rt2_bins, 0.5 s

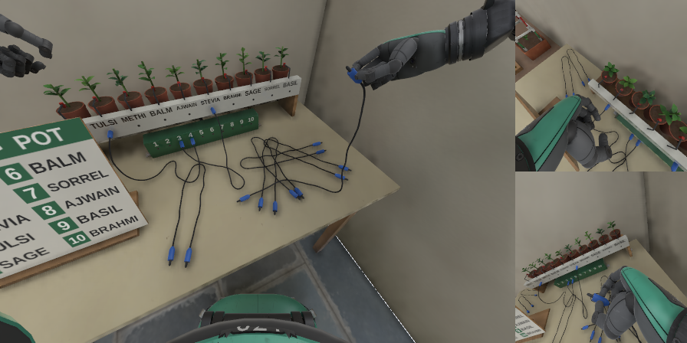R 507 -188 338, -18 84 -52, 97 5 -24, 2, tips 19 34 107, 18 56 109, 7 46 62, -10 44 55, -22 42 50. L 536 424 355, 39 -49 -78, -6 -86 51, 14, tips 17 -27 106, 18 -67 107, 6 -43 74, -10 -40 66, -22 -39 59. Base. Head 0 43. Camera 135 0 493, 64 0 -77, 0 -100 0

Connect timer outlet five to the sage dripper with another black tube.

0 126 134 129 125 126 135 255 128 128 128 128 128 128 128 128 128 128 128 128 128 128 128 128 70 114 123 141 195 219 128 128 128 128 128 128 128 128 128 128 128 128 128 128 128 128 128 128 128 128
